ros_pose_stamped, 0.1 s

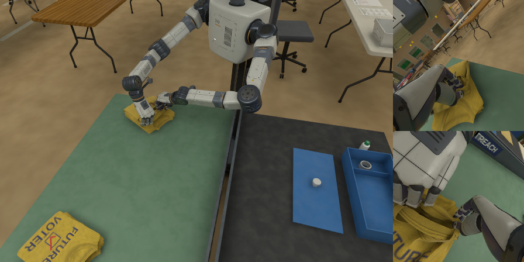R 639 -31 857, 8 -27 -96, -16 95 -28, 3, tips 16 37 124, 22 54 126, 4 56 125, -13 54 122, -29 55 110. L 503 -54 857, 8 -27 -96, -15 95 -28, 1, tips 14 -37 123, 20 -52 125, 3 -54 126, -13 -54 122, -29 -55 110. Camera 1078 882 1769, -46 -53 -71, -76 66 0
right_pose: {position: {x: 0.6386, y: -0.0306, z: 0.8565}, orientation: {x: -0.084, y: 0.986, z: -0.139, w: 0.030}}
right_gripper: {position: 0.0026}
right_thumb: {thumb_x: 0.0160, thumb_y: 0.0373, thumb_z: 0.1242}
right_index: {index_x: 0.0221, index_y: 0.0543, index_z: 0.1263}
right_middle: {middle_x: 0.0042, middle_y: 0.0555, middle_z: 0.1249}
right_ring: {ring_x: -0.0128, ring_y: 0.0542, ring_z: 0.1222}
right_little: {little_x: -0.0295, little_y: 0.0553, little_z: 0.1104}
left_pose: {position: {x: 0.5032, y: -0.0541, z: 0.8568}, orientation: {x: -0.082, y: 0.987, z: -0.138, w: 0.029}}
left_gripper: {position: 0.0006}
left_thumb: {thumb_x: 0.0143, thumb_y: -0.0373, thumb_z: 0.1232}
left_index: {index_x: 0.0204, index_y: -0.0519, index_z: 0.1253}
left_middle: {middle_x: 0.0034, middle_y: -0.0539, middle_z: 0.1257}
left_ring: {ring_x: -0.0131, ring_y: -0.0536, ring_z: 0.1224}
left_little: {little_x: -0.0294, little_y: -0.0554, little_z: 0.1098}

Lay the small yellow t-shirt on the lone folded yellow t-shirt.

right_pose: {position: {x: 0.6387, y: -0.0305, z: 0.8565}, orientation: {x: -0.084, y: 0.986, z: -0.139, w: 0.030}}
right_gripper: {position: 0.0264}
right_thumb: {thumb_x: 0.0150, thumb_y: 0.0243, thumb_z: 0.1242}
right_index: {index_x: 0.0211, index_y: 0.0703, index_z: 0.1253}
right_middle: {middle_x: 0.0042, middle_y: 0.0695, middle_z: 0.1249}
right_ring: {ring_x: -0.0119, ring_y: 0.0652, ring_z: 0.1222}
right_little: {little_x: -0.0284, little_y: 0.0666, little_z: 0.1097}
left_pose: {position: {x: 0.5034, y: -0.0540, z: 0.8566}, orientation: {x: -0.082, y: 0.987, z: -0.138, w: 0.029}}
left_gripper: {position: 0.0270}
left_thumb: {thumb_x: 0.0153, thumb_y: -0.0243, thumb_z: 0.1242}
left_index: {index_x: 0.0214, index_y: -0.0709, index_z: 0.1253}
left_middle: {middle_x: 0.0044, middle_y: -0.0689, middle_z: 0.1247}
left_ring: {ring_x: -0.0121, ring_y: -0.0636, ring_z: 0.1213}
left_little: {little_x: -0.0285, little_y: -0.0669, little_z: 0.1095}
